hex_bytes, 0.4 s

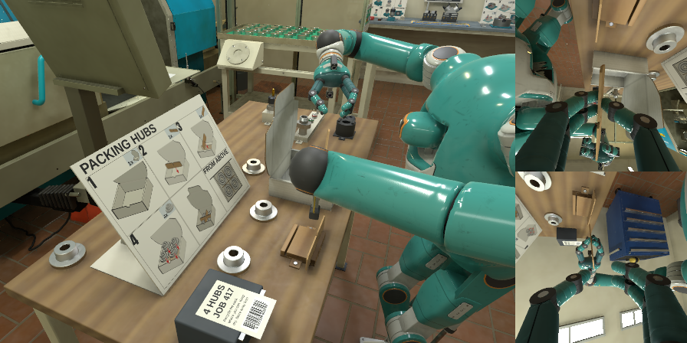R 183 287 756, -6 46 -89, 100 -2 -8, 29, tips 0 -24 146, 12 22 147, -12 22 147. L 142 389 620, 24 55 80, -96 2 28, 0, tips 0 7 145, 12 -8 146, -12 -8 146. Base. Camera 1422, 0 52 85, 100 -1 0

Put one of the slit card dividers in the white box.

6637D198B7E88197EFC4580080080080080080080080080069170689870A228804FFF800800800800800800800800800800800800
